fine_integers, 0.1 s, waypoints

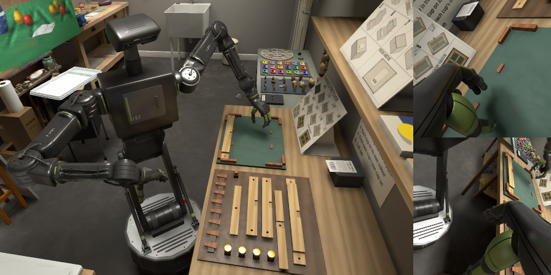R 343 -97 156, 0 0 -100, -62 78 0, 96, tips 15 -12 123, 21 106 124, 4 106 125, -13 107 122, -28 104 102. L 134 578 99, 1 -1 -100, -91 -40 -1, 49, tips 15 -15 124, 24 -78 125, 7 -79 125, -10 -41 66, -21 -39 60. Base. Camera 1055 -207 926, -71 36 -61, 47 88 -3
34282,-9663,15585,-10377,29587,47,9600,1501,-1205,12306,2110,10566,12424,396,10634,12532,-1253,10671,12162,-2814,10438,10222,13360,57843,9941,26309,-17150,198,4863,1495,-1482,12439,2356,-7836,12516,675,-7854,12544,-982,-4059,6646,-2147,-3886,6006,0,0,0

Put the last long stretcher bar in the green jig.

34325,-9751,15497,-10255,29532,47,9600,1492,-1200,12307,2112,10562,12425,393,10631,12533,-1256,10666,12164,-2816,10434,10224,13379,57777,10043,26312,-17151,157,4879,1500,-1414,12440,2356,-7904,12516,673,-7849,12540,-985,-4065,6652,-2129,-3882,6011,-2588,3040,-799
